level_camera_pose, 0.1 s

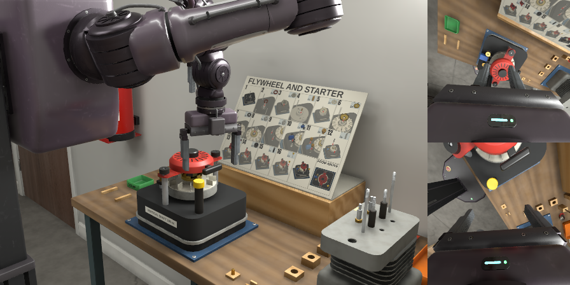R -7 348 950, -1 100 0, 93 1 36, 110. L -38 225 1207, -1 100 0, 90 1 -44, 40. Base. Camera 598, 0 30 95, 100 0 0
R498587487499600500593501536110 L491556552499600500590501456040 B500500500

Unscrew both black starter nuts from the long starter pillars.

R497587488500600500593500536070 L492559551500600500558500418040
